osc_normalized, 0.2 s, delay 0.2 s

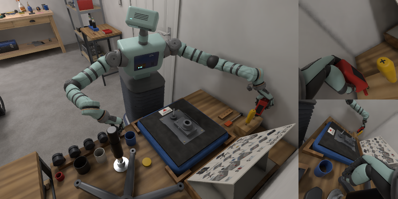R 539 -333 188, 0 0 -100, 34 94 0, 0, tips 10 36 103, 18 41 105, 3 42 105. L 726 498 185, 6 -5 -100, -85 -52 -3, 35, tips 4 -14 104, 19 -61 105, 4 -64 106. Base. Camera 1111 -380 839, -72 29 -64, 40 92 -3

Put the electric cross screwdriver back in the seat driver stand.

[-0.008, -0.005, 0.003, 0.000, 0.000, 0.000, 1.00, 0.000, 0.000, 0.000, 0.000, 0.000, 0.000, 0.000, 0.000, 0.000, -0.009, -0.004, 0.000, 0.000, 0.000, 0.000, 0.50, -0.006, 0.000, -0.001, 0.000, 0.000, 0.000, 0.000, 0.000, 0.000, 0.000, 0.000, 0.000]
